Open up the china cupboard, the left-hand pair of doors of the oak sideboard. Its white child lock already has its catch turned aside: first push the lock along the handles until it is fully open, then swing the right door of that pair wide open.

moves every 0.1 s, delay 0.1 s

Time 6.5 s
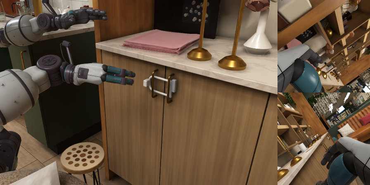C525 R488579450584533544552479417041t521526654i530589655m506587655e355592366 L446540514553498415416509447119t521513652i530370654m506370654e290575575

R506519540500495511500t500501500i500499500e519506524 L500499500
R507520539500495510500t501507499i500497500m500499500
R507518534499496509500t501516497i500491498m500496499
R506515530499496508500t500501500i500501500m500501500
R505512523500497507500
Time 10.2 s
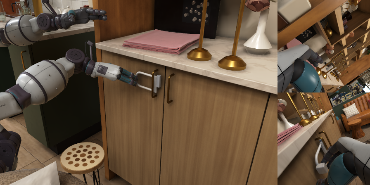C525 R490603505568552552564493423038t521530653i530589655m506589655e368598406 L446539514553498415416509447119t521513652i530370654m506370654e290575576

R490492478t500505499i500495499m500497499
R486489471t501514497i500488498m500493499e489500473
R492486466501501501500t500499500i500499500m500499500e493499471
R507487463501502501500t500497501i500500501m500498501e500497474
R522492462500503501500t500498501i500501501e509495478
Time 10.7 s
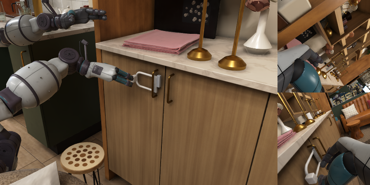C525 R487597490568552552563494423025t522538652i530583654m506585654e365598393 L446539514553498415415509447119t521514652i530370654m506370654e290575576

R535495464500503501500t501511497i500492498m500496499
R541499467501503501500t500499500i500499500m500498500
R545500470501503501500
R547501474500502502500i500503501
R547501479500502501500
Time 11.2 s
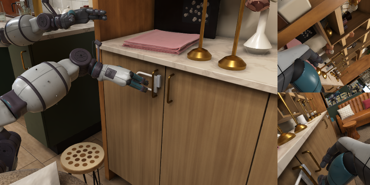C525 R507596473569553549560496420026t522536653i530582654m506582654e377594387 L446539514553498415416509447119t521514652i530370654m506370654e290575576

R543504484500503501500
R535507493
R527507506500502501500
R520507513
R514506515
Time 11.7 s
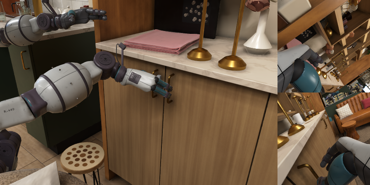C525 R527599469570554547557498418028t521534653i530582654m506582655e388591393 L446539514553498415416509447119t521514652i530370654m506370654e290575576

R508505511
hold
hold
hold
hold
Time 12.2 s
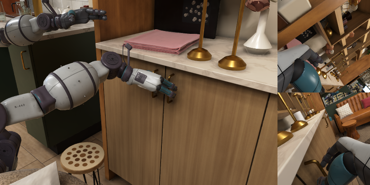C525 R530600472570554546557497418028t521534653i530582654m506582654e390590396 L446539514553498415416509447119t521514652i530370654m506370654e290575576

R501500502t500501500i500499500m500498500
R502501503t500505500i500496500m500495500
Rm500495500e503498499
R501502501i500496500m500495500
Rt500503500i500496500m500495500
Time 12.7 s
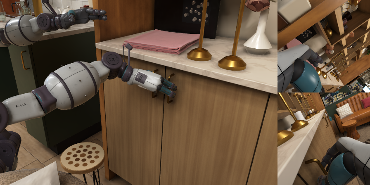C525 R531601473570554546557497418018t522539653i530578654m506577655e391590396 L446539514553498415416509447119t521513652i530370654m506370654e290575576

R500502500t500503500i500496500m500495500
R500502500t500503500i500496500m500495500
Rt500503500i500496500m500495500
R499502500t500503500i500496500m500495500
R499502499t500504500i500495500m500495500
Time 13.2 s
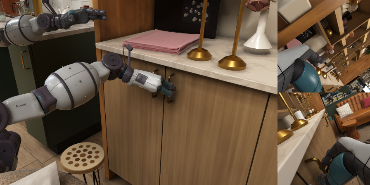C525 R531602473570554546557497418008t522543653i530572655m506570655e391590396 L446539514553498415416509447119t521513652i530370654m506370654e290575576

R497501497i500495500m500499499
R495500493500501500500t499499500i500495500m500500499
R491500486t499500500i500498500m500497499
R487500480501502500500t500507498i500497499m500495499
R484500473501503500500t501516495i500494497m500494498
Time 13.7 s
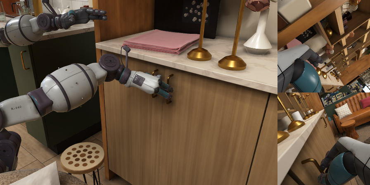C525 R527602468571554546555498417006t521541654i530567655m506567654e386591392 L446539514553498415415509447119t521513652i530370654m506370654e290575576

R483500467500504500500t502521493i499491495m501494497
R484500461500504500500t502516495i499494497m501497498
R483501460501504500500t502511496i499493497m500498499
R485500459501504500500t500493502i500505501m499504502e480499470
R491499473t500496502i501501501m499502502
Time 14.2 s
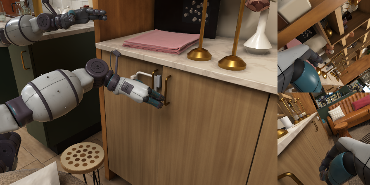C525 R518602447574554541549499413000t521551651i529565653m506563653e375592378 L446539514553498415415509447119t521514652i530370654m506370654e290575576

Rt500498502i501499501m500501502
Ri500498501
Rt501503500i500497500
Rt501502500i500499500m500499500
R501499504500499500500t501499500i500502500m500502500
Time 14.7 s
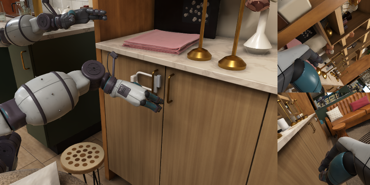C525 R517602445574554541549499413000t521549653i530565655m506564655e374592377 L446539514553498415416509447119t521513652i530370654m506370654e290575576

R503498510t500492500i500509500m500510500
R506497519500498500500t500486500i500513501m500513500
R508497526499497500500t500486500i500514500m500513500
R510497529499496500500t500491500m500510500
R511498529500496500500
